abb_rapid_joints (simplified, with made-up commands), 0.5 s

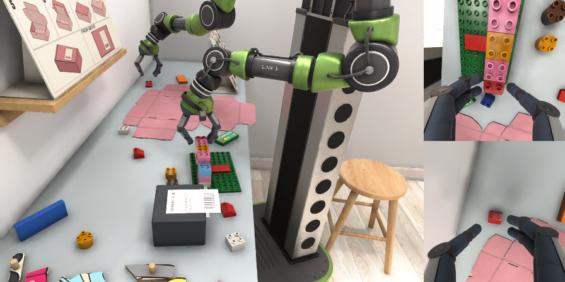R joints 67 13 70 44 -70 97, 344 -644 815, 8 -4 -100, -99 -7 -7, 44, tips 0 -31 145, 12 30 147, -12 30 146. L joints -45 -21 109 -20 -59 -139, 296 31 827, -11 -3 -99, 98 -18 -10, 42, tips 0 30 145, 12 -29 146, -12 -29 146. Torso joints 729. Base. Camera 534 789 1281, -29 -81 -50, -95 32 3
T_ROB_R: MoveAbsJ [67.2,12.6,70.3,43.8,-69.9,97.1], v10, fine, tool0;
T_ROB_R: g_MoveTo 43.8;
T_ROB_R: Set_thumb [0.0,-31.1,145.4];
T_ROB_R: Set_index [11.5,29.8,146.8];
T_ROB_R: Set_middle [-11.5,29.8,146.5];
T_ROB_L: MoveAbsJ [-44.9,-21.2,109.0,-19.6,-58.8,-138.8], v10, fine, tool0;
T_ROB_L: g_MoveTo 41.7;
T_ROB_L: Set_thumb [0.0,30.0,145.5];
T_ROB_L: Set_index [11.5,-28.6,146.3];
T_ROB_L: Set_middle [-11.5,-28.9,146.3];
Set_torso [728.6];
Set_base [0.0,0.0,0.0];

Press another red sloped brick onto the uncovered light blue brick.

T_ROB_R: MoveAbsJ [64.6,11.9,72.8,35.3,-62.7,116.7], v80, fine, tool0;
T_ROB_R: g_MoveTo 44.0;
T_ROB_R: Set_thumb [0.0,-31.4,145.3];
T_ROB_R: Set_index [11.5,30.0,146.8];
T_ROB_R: Set_middle [-11.5,30.0,146.4];
T_ROB_L: Set_thumb [0.0,29.1,144.8];
T_ROB_L: Set_index [11.5,-28.0,146.3];
T_ROB_L: Set_middle [-11.5,-28.6,146.3];
